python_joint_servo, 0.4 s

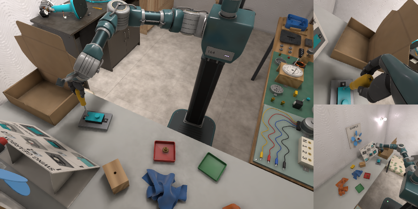R joints 110 60 -117 74 -109 101 -61, 545 -510 993, 2 2 -100, -33 -94 -3, 22, tips 15 27 124, 24 63 125, 6 64 126, -10 43 56, -22 42 51. Torso joints 672. Base. Camera 1000 -5 1645, -62 -20 -76, -36 93 5
arm.servo_j([1.912, 1.041, -2.040, 1.289, -1.903, 1.756, -1.056])
arm.gripper.move(0.022)
arm.move_thumb(0.015, 0.027, 0.124)
arm.move_index(0.024, 0.063, 0.125)
arm.move_middle(0.006, 0.064, 0.126)
arm.move_ring(-0.010, 0.043, 0.056)
arm.move_little(-0.022, 0.042, 0.051)
torso.move(0.672)
base.move(0.000, 0.000, 0.000)

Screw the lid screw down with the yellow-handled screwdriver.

arm.servo_j([2.029, 1.260, -2.082, 1.555, -2.053, 1.412, -1.639])
arm.gripper.move(0.007)
arm.move_thumb(0.017, 0.048, 0.118)
arm.move_index(0.022, 0.052, 0.121)
arm.move_middle(0.006, 0.054, 0.121)
arm.move_ring(-0.011, 0.042, 0.056)
arm.move_little(-0.021, 0.041, 0.052)
